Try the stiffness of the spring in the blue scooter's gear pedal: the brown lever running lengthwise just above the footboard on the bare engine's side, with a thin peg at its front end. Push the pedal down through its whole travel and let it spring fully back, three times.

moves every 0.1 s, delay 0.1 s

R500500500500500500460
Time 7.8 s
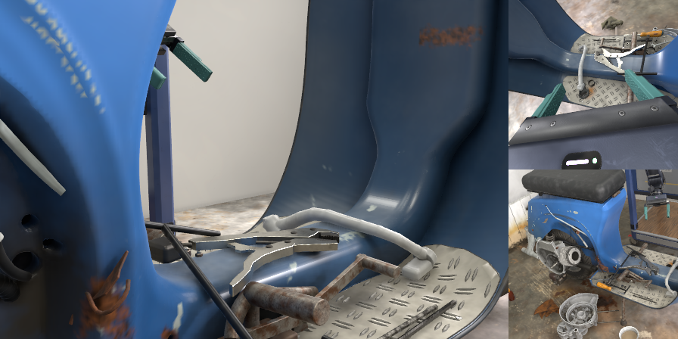C510 R474499434571564470454509411110e461342425

R503502496500500501460
R509507490501499504460
R517514481501498507460
R524521473502498510460
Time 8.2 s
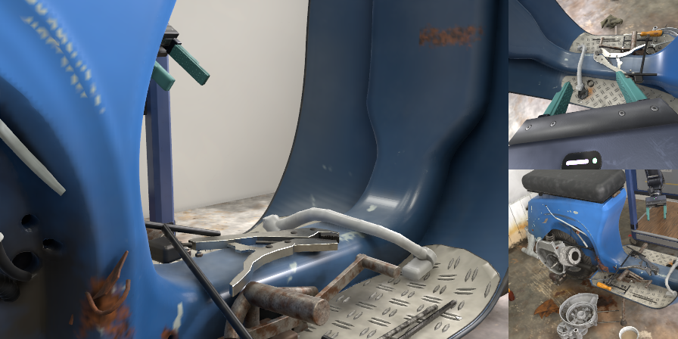C510 R477501431569567471455508411062e464341427

R531526466502498512460
R536530462503498514460e521500515
R539532460503498514500
R540532459502498513500
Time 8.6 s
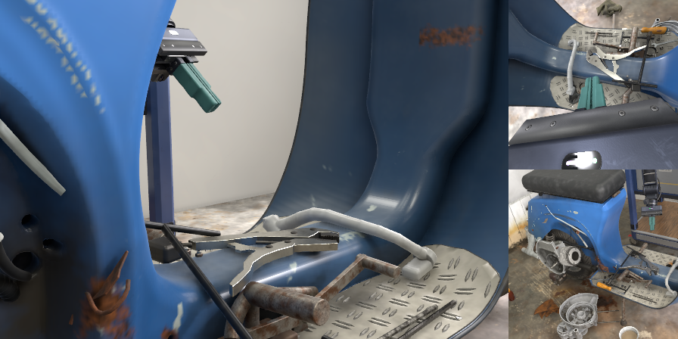C510 R489511418558577475457504410000e471342432

R541532459502499512500
R543532460501500510500e514523506
R542531464501501508500
R539528468500502505500
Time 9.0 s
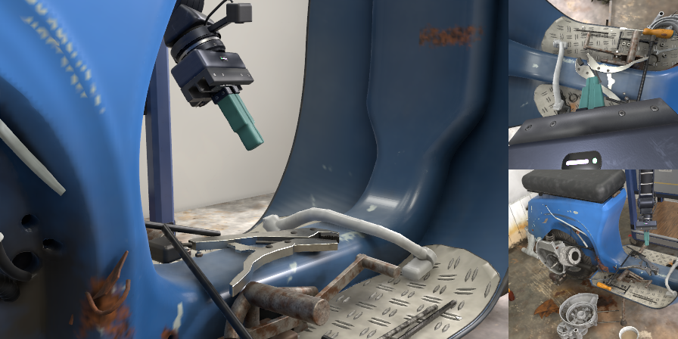C510 R504523404548585477457500410000e476349434

R534524475499503502500
R529519481498503499500
R522513488498503498500
R514508492499502498500
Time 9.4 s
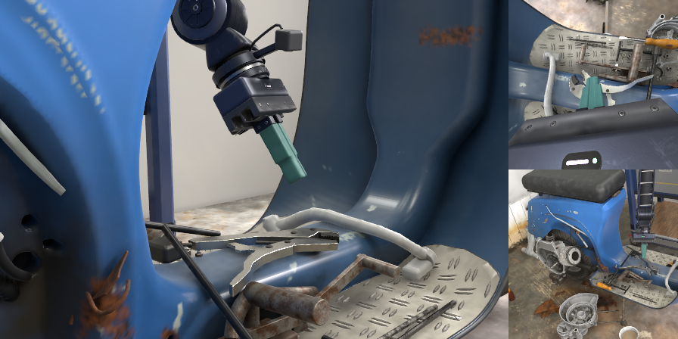C510 R515530396547585475454499411000e479358435

R508504497500501498500
hold
R501500500
hold
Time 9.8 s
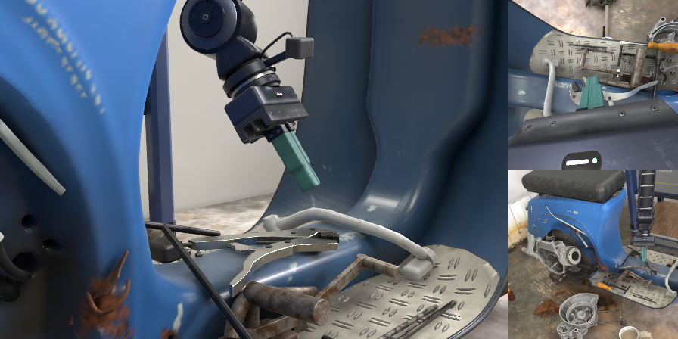C510 R517531396548584474454500411000e479360435

hold
R510506498499500500500
R521512496e507516505
R534521494e509526506
R540526492e508533506
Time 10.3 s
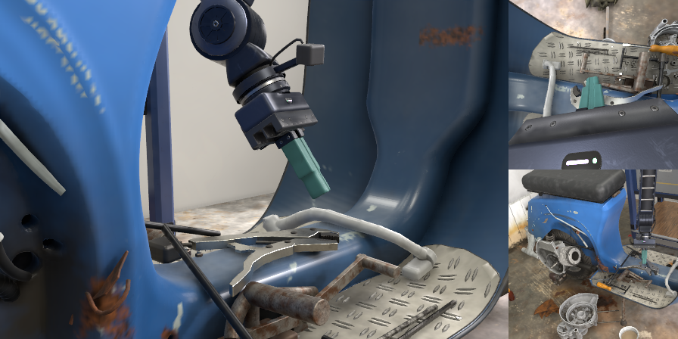C510 R523535394548584474454499411000e481364436

R542529492e507538507
R539530493e506540506
R530530494e503539505
R520530496e501537504
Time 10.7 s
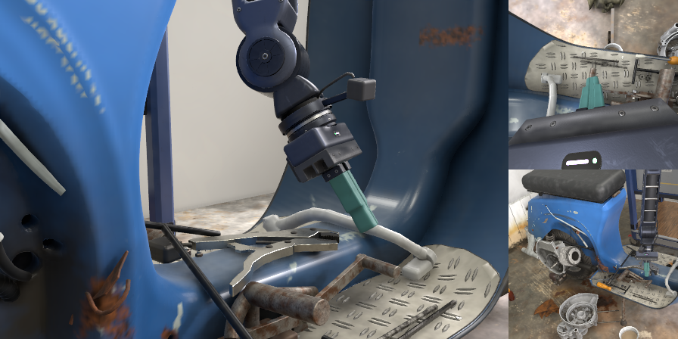C510 R536546391548584474454499411000e483378438

R512527499e500531504
R506523501e500526504
R503520502e500521504
R502518502e500519504
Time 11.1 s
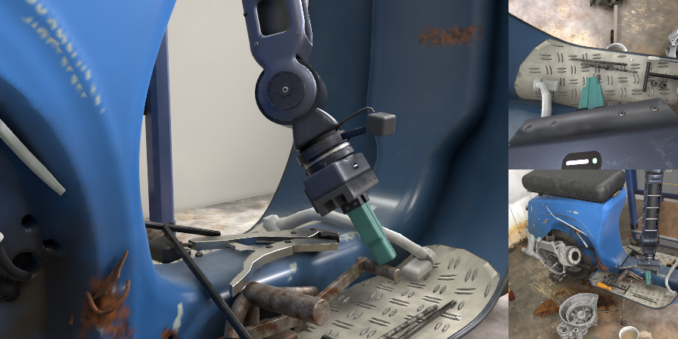C510 R540554392548584474454499411000e483387440

R501518501e499519503
R500515501e498516502
R500514500e498514501
R499512500e498513501
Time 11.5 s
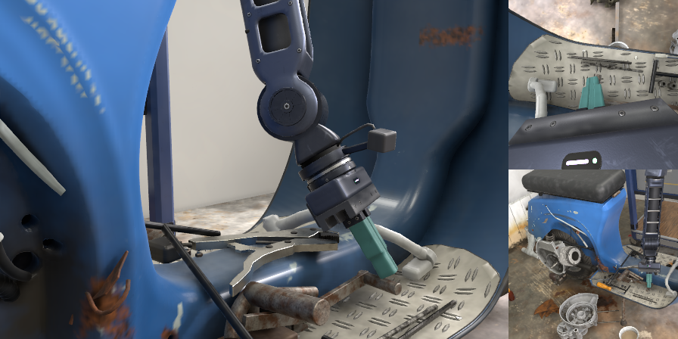C510 R540558392549583474454499411000e482392440

R499513499e498513502
R499514499e498514502
R499515499e498514502
Re498514502
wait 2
R499510499
R499504499
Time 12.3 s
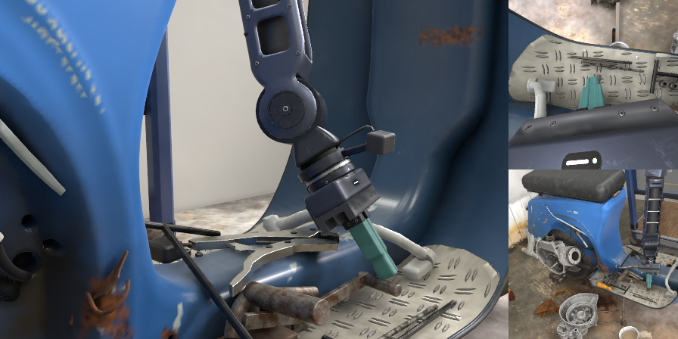C510 R540558392549583474454499411000e482392440

R498495499
R497487498e502485498
R497481497e501479497
R497481497e501479497
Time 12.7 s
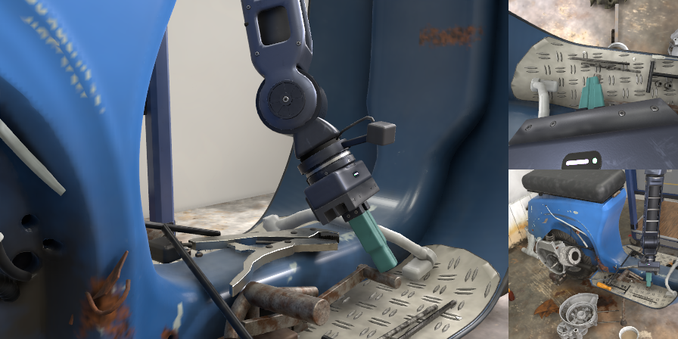C510 R540554391548584474454499411000e483387440

R498483498e501482498
R499488500e501488499
R500495499e501495500
R500504500e500504501
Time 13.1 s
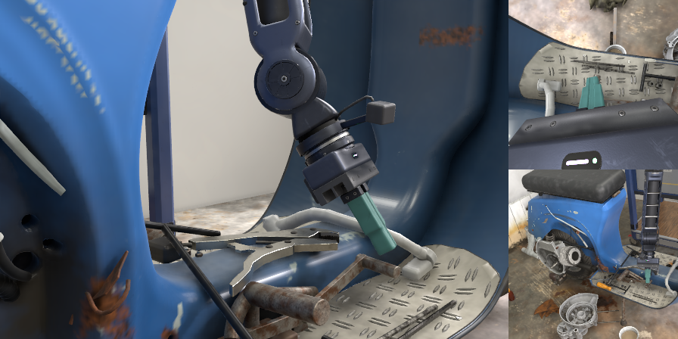C510 R539549391548584474453499411000e483382439

R500513501e500514502
R501518502e499519502
R502519502e499520503
R502519502e499520503
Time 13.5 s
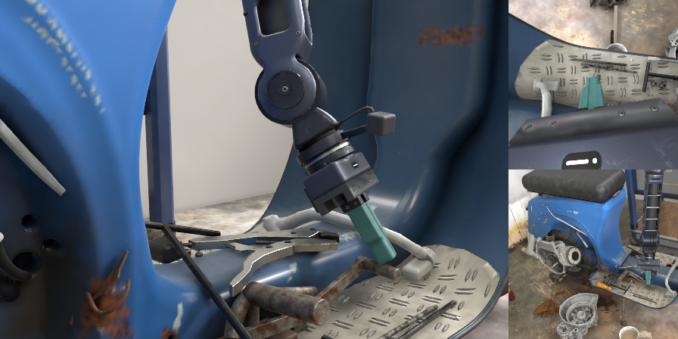C510 R540554392548584474454499411000e483387440

R501518501e499519503
R500516500e498516502
R500514500e498514502
R499513500e498513501
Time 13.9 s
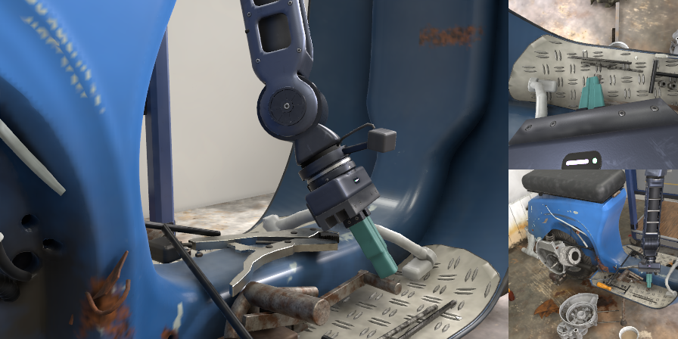C510 R540558392549583474454499411000e482392440

R499513499e498513502
R499514499e498514502
R499515499e498514502
Re498514502
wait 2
R499510499
R499504499
R498495499
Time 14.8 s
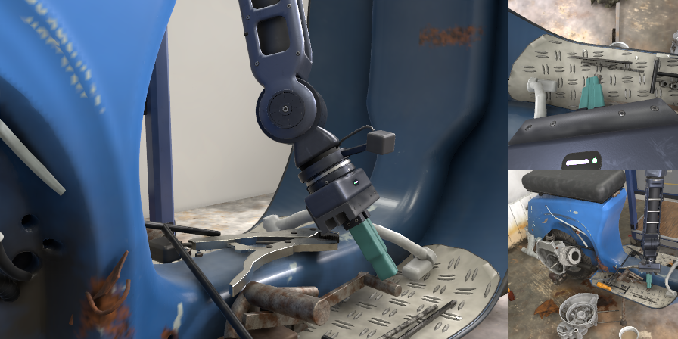C510 R540558392549583474454499411000e482392440

R497487498
R496481497e501479497
R497481497e500479497
R498484498e501483498
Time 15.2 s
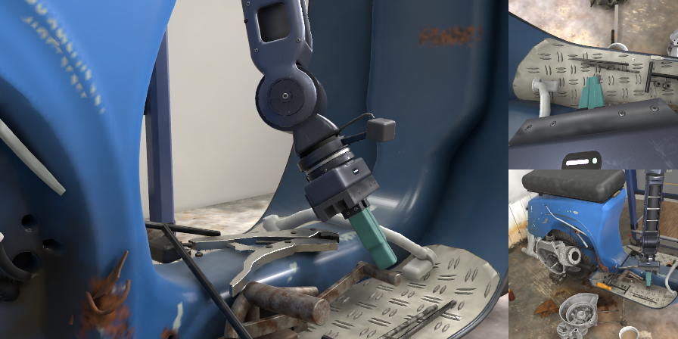C510 R539553391548584474454499411000e483385439

R500489500e501488499
R500495499e501496500
R500504500e500504500
R500513501e499513502
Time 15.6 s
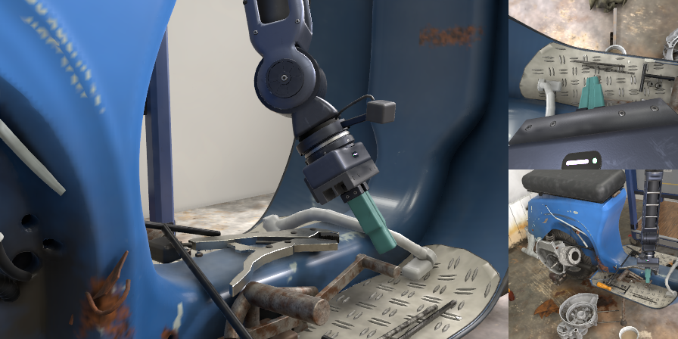C510 R539549391548584474454499411000e483383439

R502518502e499519502
R503519502e499520503
R502519502e499520503
R501518501e499519503
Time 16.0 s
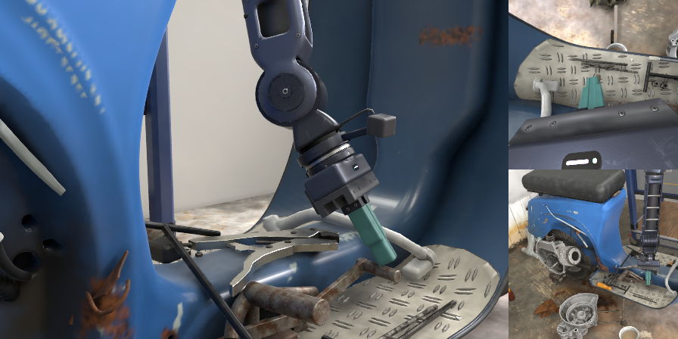C510 R540555392548584474454499411000e483389440

R500515500e499516502
R500514500e498514502
R499513500e498513501
R499513499e498513501
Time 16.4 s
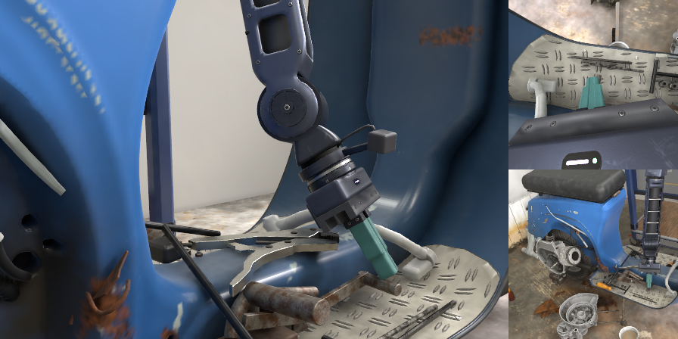C510 R540558392549583474454499411000e482392440

R499514499e498514502
R499515499e498514502
Re498514502
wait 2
R499509499
R499503499
R498494498
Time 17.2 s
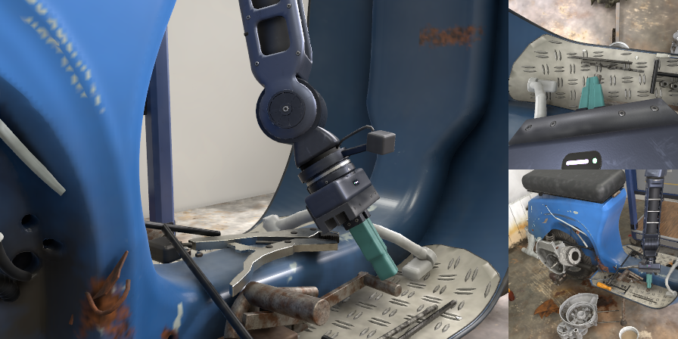C510 R540558392549583474454499411000e482392440

R497484497
R496478497e502477497
R496477498e501475497
R495474500e502472498
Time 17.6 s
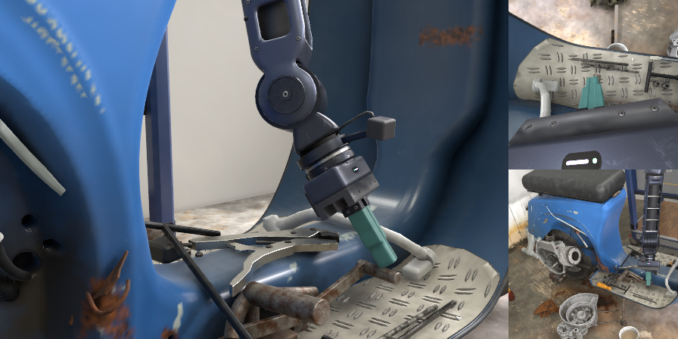C510 R539552391548584474454499411000e483384439

R492469501500500500540e502466498
R485464503500500500540e501459498
R479462504500500500540e499456497
R474461506500500500540e497455497
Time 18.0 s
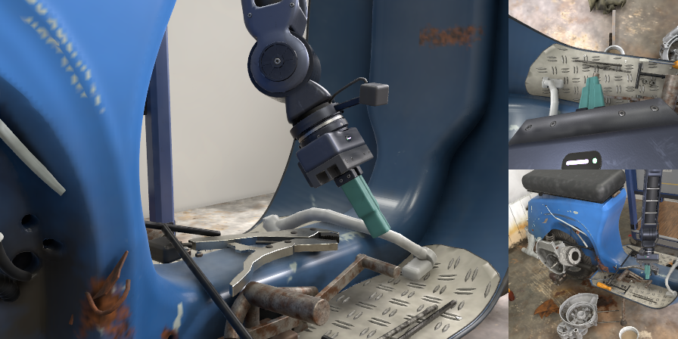C510 R536541392548584474454499411000e483371439

R471462506500500500540e494456496
R472466506500500500540e493461497
R476472505500500500540e493467497
R482480504500500501540e495477498
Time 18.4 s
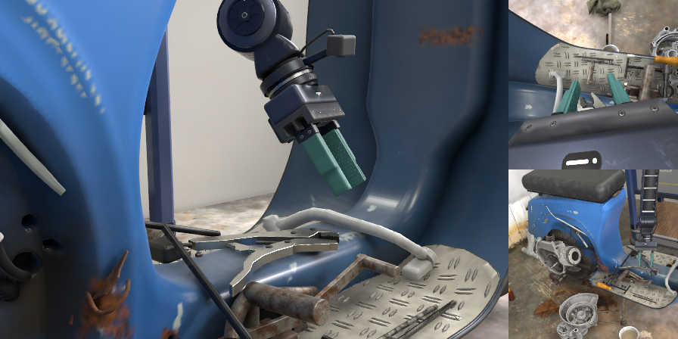C510 R526528394548583473453499411071e481357438

R488487502500500500530
R494493501
hold
hold
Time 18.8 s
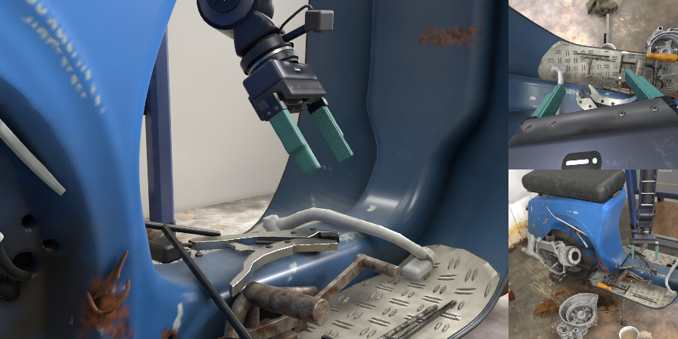C510 R522524395548583473453499412110e480353437

hold
hold
hold
hold
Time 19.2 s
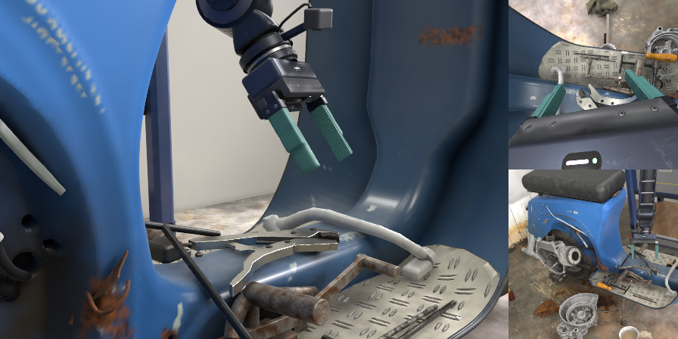C510 R522524395548583473453499411110e480353437

hold
hold
hold
hold
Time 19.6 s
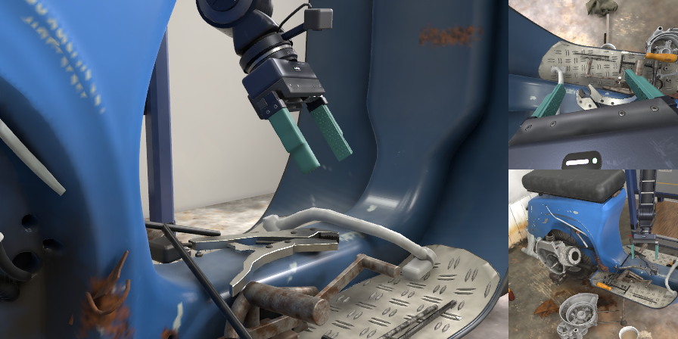C510 R522524395548583473453499411110e480353437

hold
hold
hold
hold
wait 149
done
